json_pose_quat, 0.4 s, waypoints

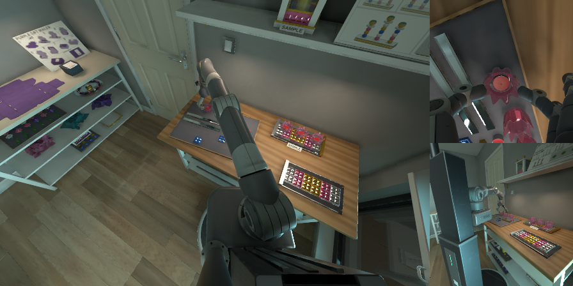R 806 216 74, 0 0 -100, 72 -70 0, 54, tips 0 -38 163, 30 113 166, 0 39 169, -30 108 170. Camera 9 157 823, 53 0 -85, 1 -100 0
{"arm": {"position": [0.806, 0.216, 0.074], "rotation": [0.000, -0.921, -0.389, -0.001], "gripper": 0.054, "thumb": [0.000, -0.038, 0.163], "index": [0.030, 0.113, 0.166], "middle": [0.000, 0.039, 0.169], "ring": [-0.030, 0.108, 0.170]}}

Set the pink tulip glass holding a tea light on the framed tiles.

{"arm": {"position": [0.805, 0.217, 0.083], "rotation": [0.000, -0.920, -0.392, -0.001], "gripper": 0.080, "thumb": [0.000, -0.053, 0.176], "index": [0.030, 0.124, 0.158], "middle": [0.000, 0.050, 0.178], "ring": [-0.030, 0.124, 0.158]}}
